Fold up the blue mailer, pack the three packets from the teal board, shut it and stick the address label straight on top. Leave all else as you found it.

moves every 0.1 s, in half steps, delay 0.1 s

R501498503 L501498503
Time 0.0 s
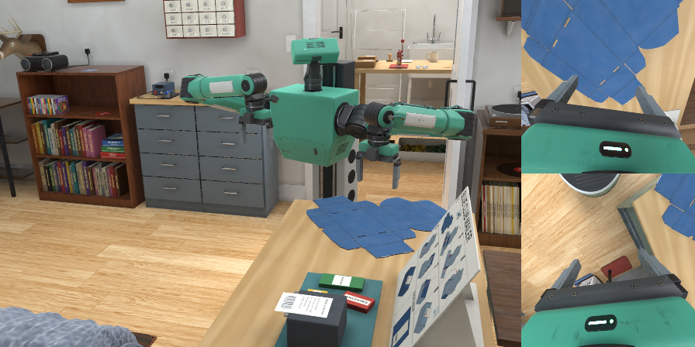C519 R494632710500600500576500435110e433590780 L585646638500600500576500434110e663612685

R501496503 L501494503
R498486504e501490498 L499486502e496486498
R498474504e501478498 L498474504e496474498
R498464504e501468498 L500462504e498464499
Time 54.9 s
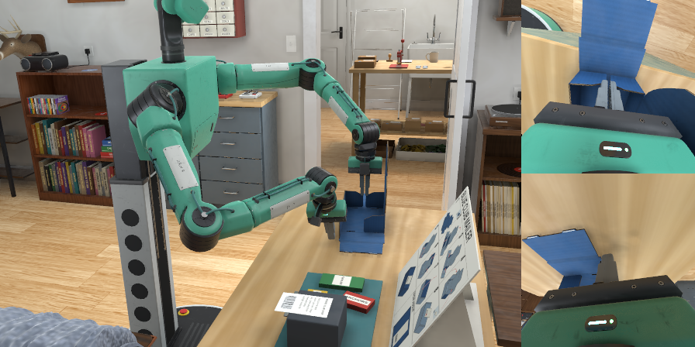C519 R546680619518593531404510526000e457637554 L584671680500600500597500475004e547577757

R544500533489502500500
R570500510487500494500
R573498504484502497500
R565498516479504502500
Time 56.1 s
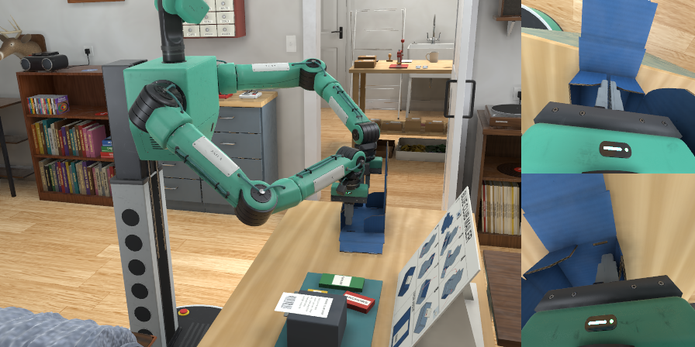C519 R563680645498600504404497526000e491635584 L584671680500600500597500475004e547577756

R514476498498500495500 L497518503500500500500
R543450487498500486500
R545428479497500483500
R525424470499500484500
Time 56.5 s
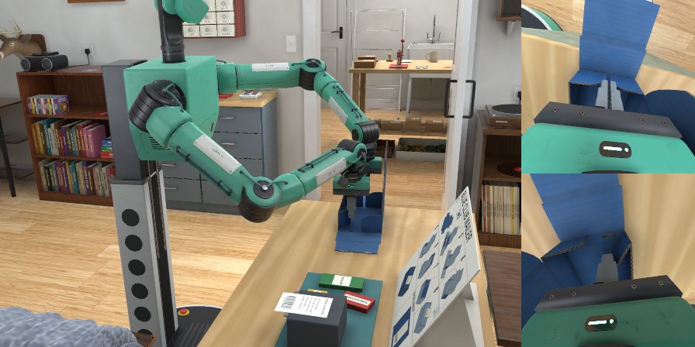C519 R569671643506600503404505526000e494631583 L584671680500600500597500475003e547577757

R502438448501498487500
R483462431503498493500
R482484448502500496500
R492496479
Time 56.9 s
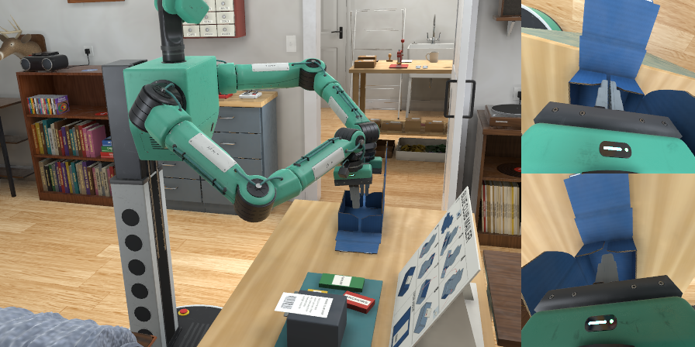C519 R568662631512599504404511526000e489628573 L584671680500600500597500475003e547577757

hold
hold
hold
R510512507498500510510
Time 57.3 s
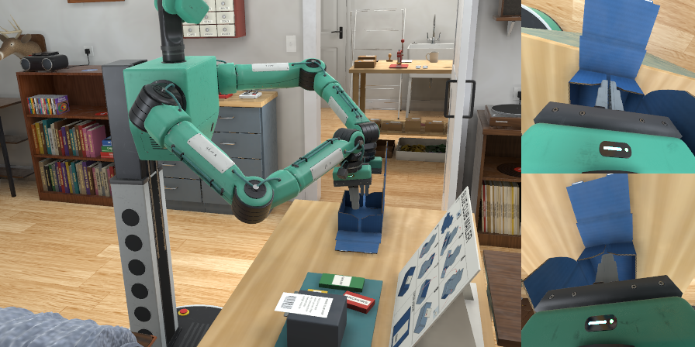C519 R568662631512599504404511526000e489628573 L584671680500600500597500475003e547577757

R519526511494502517500
R521536512494502517500
R513540506496502514500
R505536502
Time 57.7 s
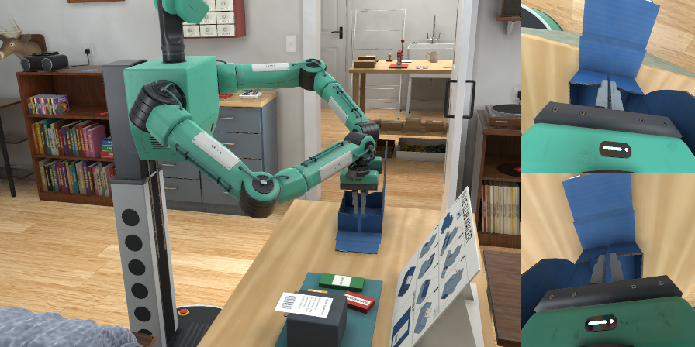C519 R571668633502600501404501526010e494627579 L584671680500600499597500475003e547577757

R502528501
R500524500
R500528500 L497512503
R500528500 L498488505
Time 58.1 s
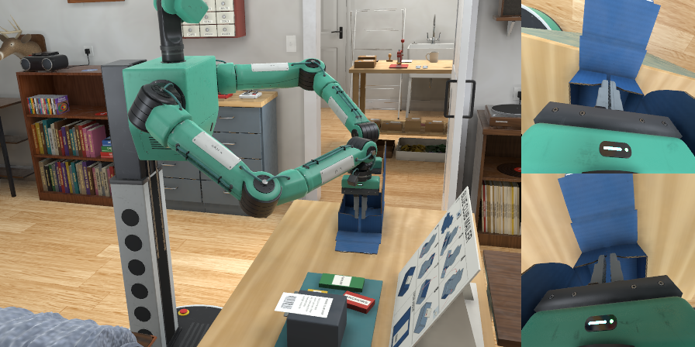C519 R572671633500600500404500527009e495628581 L584671680501600499597499475002e547577756

L498462514499500502495
L502450549491494496500
L505454581486484492500e481468605
R498524499 L506482579491462496500e482476578
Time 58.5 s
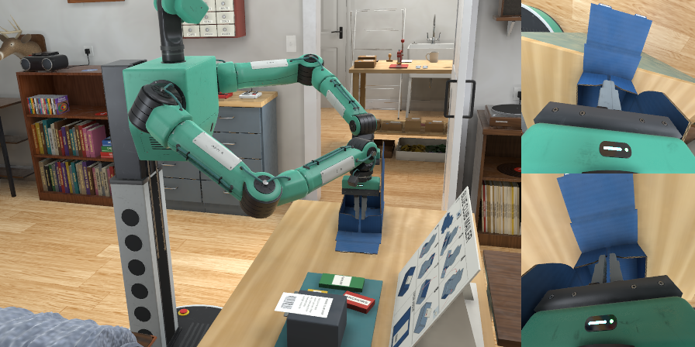C519 R572671633500600500404500527007e495628581 L584663690504600495598495481000e545572770

Re497504501 L506504553499442502500
L506516536504434506500
L505516528504432506500
L503522532503430508500
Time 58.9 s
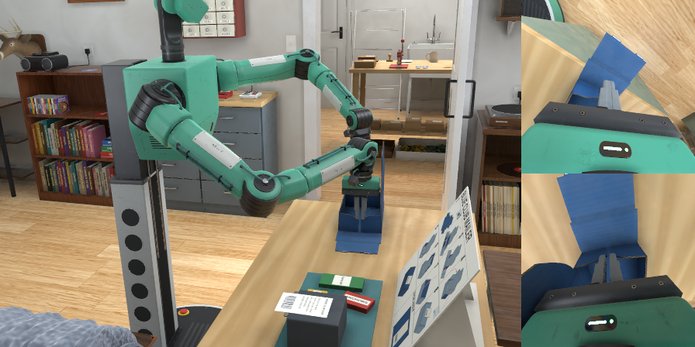C519 R572671633500600500404500527007e495628581 L585664698504600496598497519000e544570775

L507522532500432509500
L509524533493436515500
L512526532485438519500e489534534
L516530533471444524500e483542547
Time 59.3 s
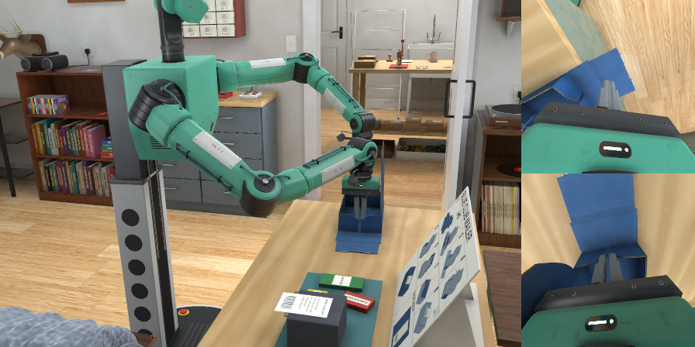C519 R572671633500600500404500527007e495628581 L586669705497600494577507564000e543574778

L519532531462450526500
L520534533457452527500
L519536531457454527500
L521540527461458524500
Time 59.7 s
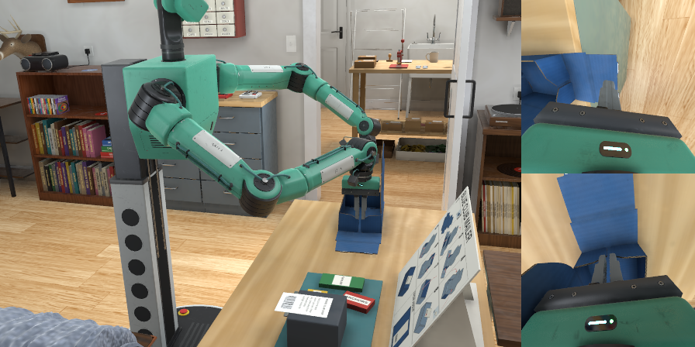C519 R572671633500600500404500527007e495627581 L590676713486592464544539581000e538585789

L521546521466464522500
L514544513481478513500
L505534502494492504500
L502518496
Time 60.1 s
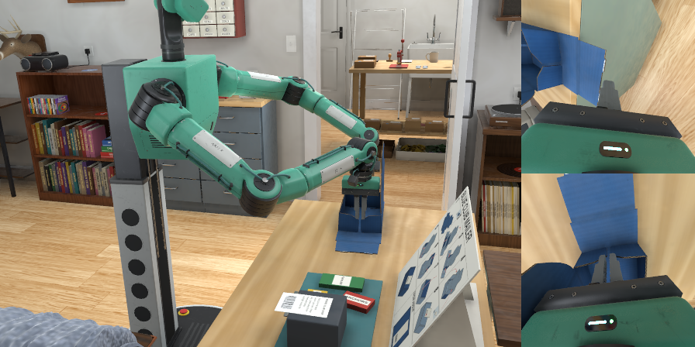C519 R572671633500600500404500527007e495627581 L593685717484581443521559578000e533598794

hold
hold
hold
L496498485496500500500
L494496471490500502500e504508491
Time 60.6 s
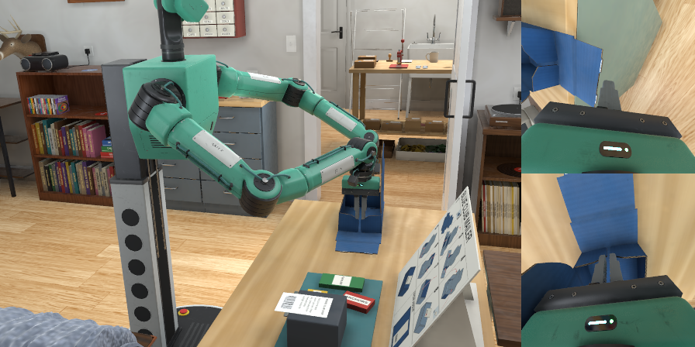C519 R572671633500600500404500527007e495627581 L594687717485581443521559578000e533600794

L492480470477502507500e500518496
L494462475464502512500e489530504
L493456473455500512500e482546505
L493462473457500511522e481556498
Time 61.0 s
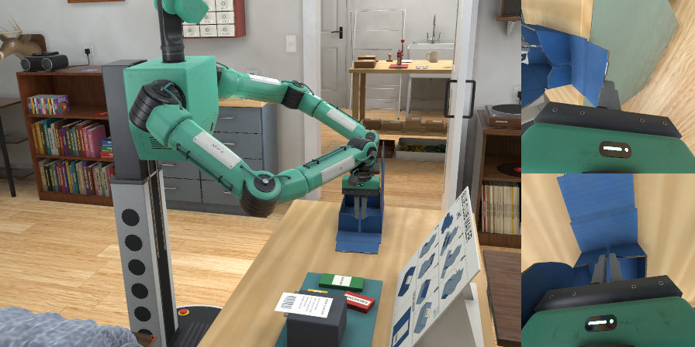C519 R572671634500600500404500527007e495628581 L592681712480567428517574565000e531606794

L493466477467500509500e481550498
L493468477477500507540e486538496
L492468474488500503528e494518499
L491472467497500501535
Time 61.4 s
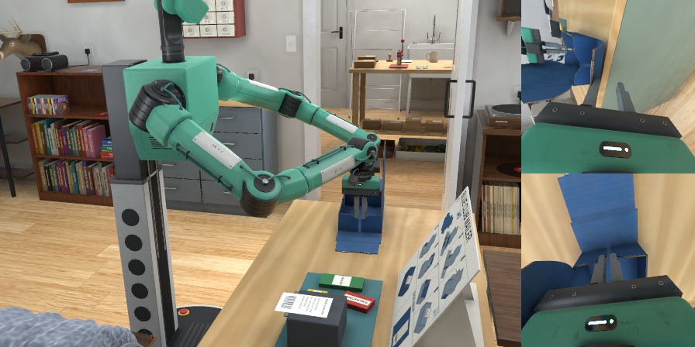C519 R572671633501600500404501527009e495628580 L591674707477549416513587547050e528613795

L490478460
L490484460503500499500
L493492473503500499500
hold
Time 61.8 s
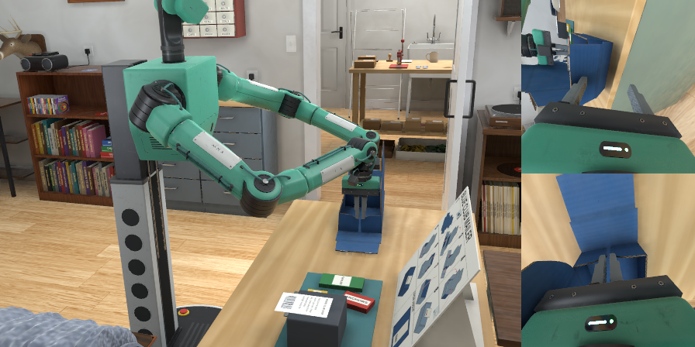C519 R572671634500600500404500527007e495628581 L589670700477549416513587548078e528612794

hold
L499500497
L499500493500500500514
R498522495 L492502474
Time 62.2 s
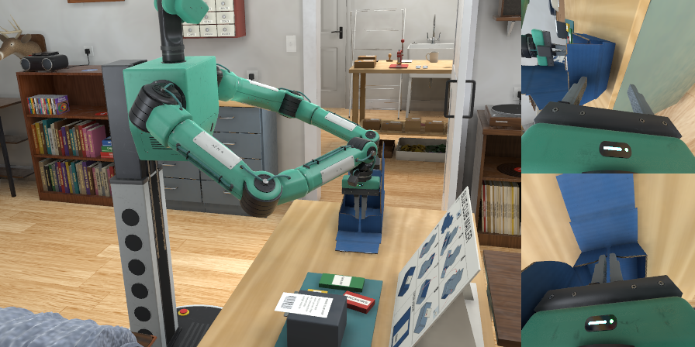C519 R572671634500600500404500527007e495628581 L589670700477549416513587548078e528612794

L487502452
R498520495 L484502442e514500474
L484500442503500499492e513496475
L487492452
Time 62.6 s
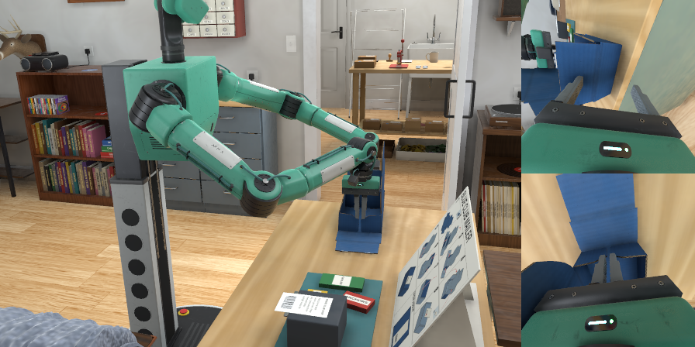C519 R572671634500600500404500527007e495628581 L587670692477549416513587547092e530613791

L489486462507500499480
L491484467517500492500
L493486468527500484487
L493492468534500478500
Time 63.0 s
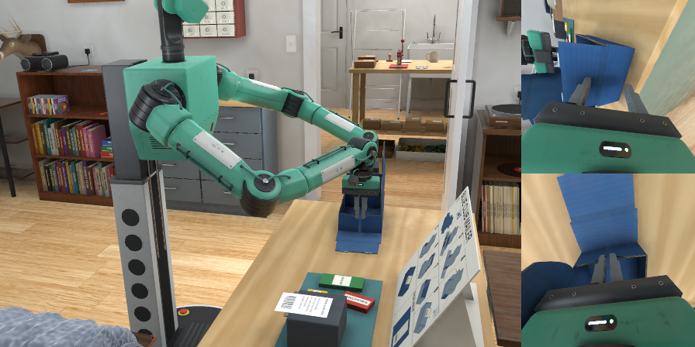C519 R572671633500600500404500527008e495628581 L585668684479555419515584553064e532609789

L494504469540498474500
L499514469543496469500e536422459
L504518471543494464500e537416449
L509520480541492464500e533418442
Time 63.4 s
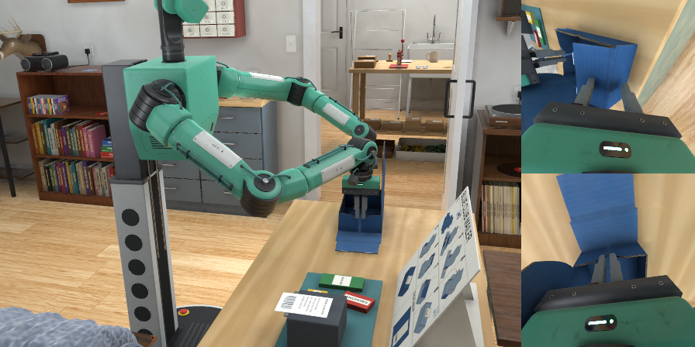C519 R572671634500600500404500527008e495628581 L584668678492577437527563573051e538595785

L510522487537490462494
L513522495532488459500
L514522502528488458488
L514522508526486457500
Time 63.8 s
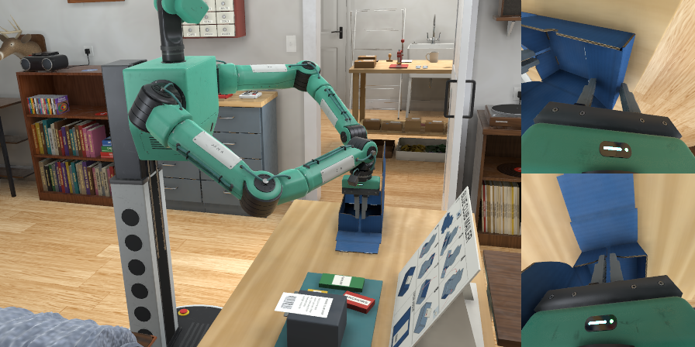C519 R572671633500600500404500526008e495628581 L586672675519589459534533588045e544579773

L512520508525484459490
L512516508522482462500
L511514505516484465490
L507506508507490475482
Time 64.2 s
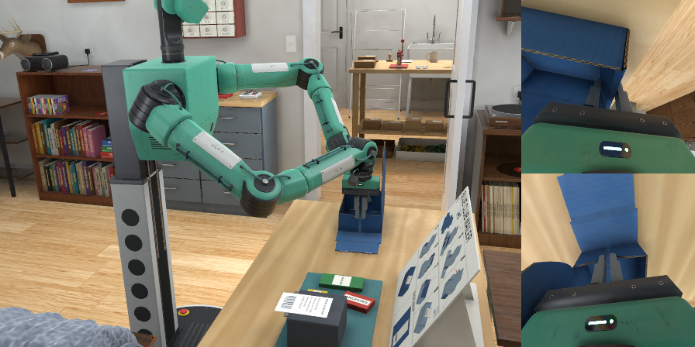C519 R572671633501600500404500527008e495628581 L588676677551584481529504596023e546580763

L507504510502496486500
L505506509501498492500
L504508506502498495500
hold
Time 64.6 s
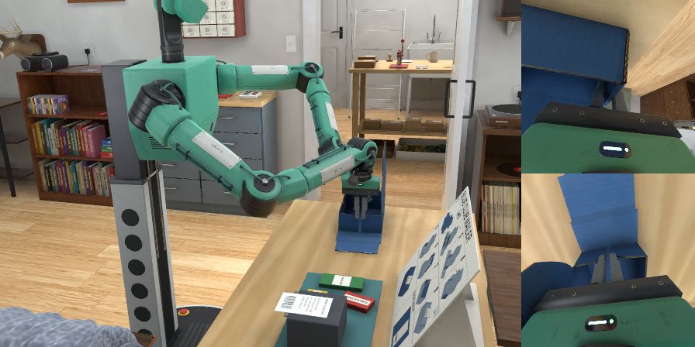C519 R572671633501600500404501527008e495628581 L589675678560578482527502596012e546581765

L502508501
hold
L502508501502498501497
hold
L502510501
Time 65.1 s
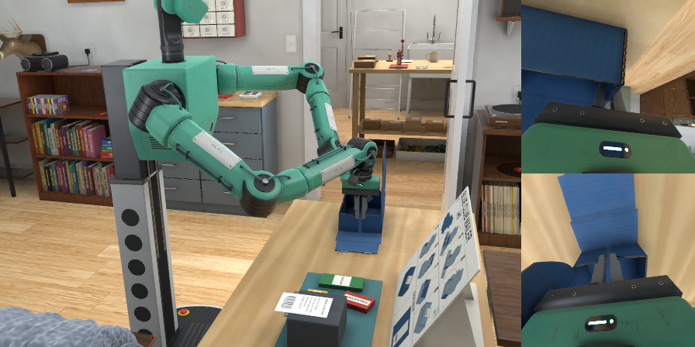C519 R572671633501600500404501527008e495628581 L589675678561577483527501596009e546582765

L503520499
L503532497
L506544496e501524483
L506554496
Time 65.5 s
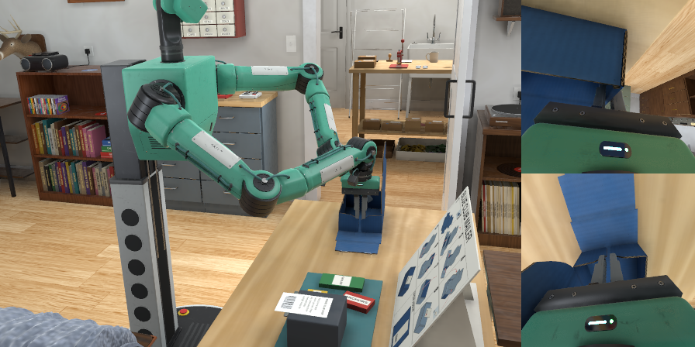C519 R572671633501600500404501527008e495628581 L589677678562577483527500596009e546583764

L506552496501498503503
L505548498501498503497
L507538499502498501496
L508538497
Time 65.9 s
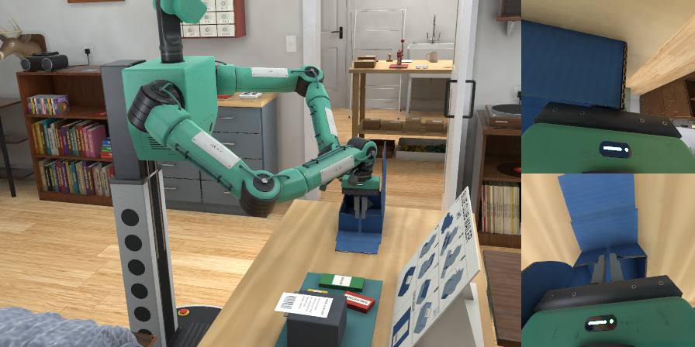C519 R572671633501600500404501527008e495628581 L589680678560578483527500596010e546585762

L508538497501500498497
hold
L508536497
L508536497499498497500
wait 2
R495494496 L506526496
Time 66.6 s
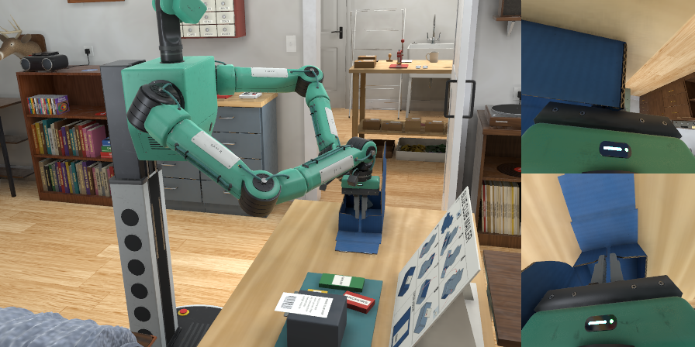C519 R572671633501600500404501527008e495628581 L589681678560579483527500596009e546585762

R492466490502500501492 L503516497501500498500
R474448460505504494500 L501510498
R455448429508514486500 L498504499
R453470426507536490500 L498502499499498497500
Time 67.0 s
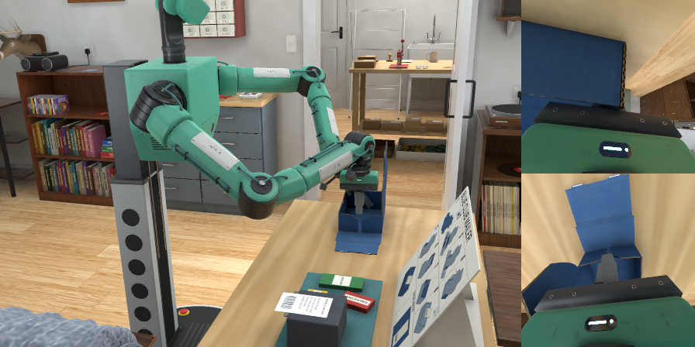C519 R569664627504600502404503529000e493627576 L589681678559579483527500596009e546584763

R467490443503556499500
R479500460499566506500
R484504467500568509500
R484506467501566507500e486506496
